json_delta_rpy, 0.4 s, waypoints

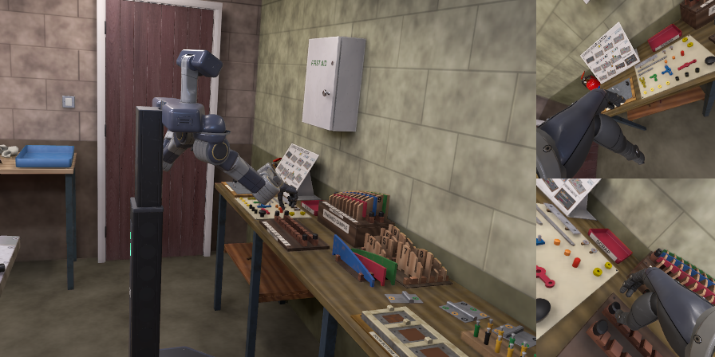R 561 216 85, 18 9 -98, 94 29 20, 32, tips 14 23 124, 24 70 125, 6 70 126, -10 40 66, -22 39 60. L 221 611 288, -1 0 -100, -97 -26 1, 96, tips 15 12 123, 21 -106 124, 4 -106 125, -13 -107 122, -28 -104 102. Base. Camera -298 -1874 710, 33 92 -22, 94 -32 7

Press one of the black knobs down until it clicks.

{"right": {"position": {"x": -0.7, "y": 0.5, "z": 9.0}, "rotation": {"roll": 0.4, "pitch": -7.6, "yaw": -2.8}, "thumb": {"thumb_x": 0.2, "thumb_y": -0.7, "thumb_z": 0.0}, "index": {"index_x": 0.0, "index_y": 0.1, "index_z": 0.0}, "middle": {"middle_x": 0.0, "middle_y": 0.4, "middle_z": -0.1}, "ring": {"ring_x": 0.0, "ring_y": 0.0, "ring_z": -0.4}, "little": {"little_x": 0.2, "little_y": 0.1, "little_z": -0.5}}, "left": {"position": {"x": 0.2, "y": 0.0, "z": 0.0}, "rotation": {"roll": 0.0, "pitch": -0.2, "yaw": -0.2}}, "base": {"forward": 0.0, "left": -0.6, "turn_left": 0.0}}
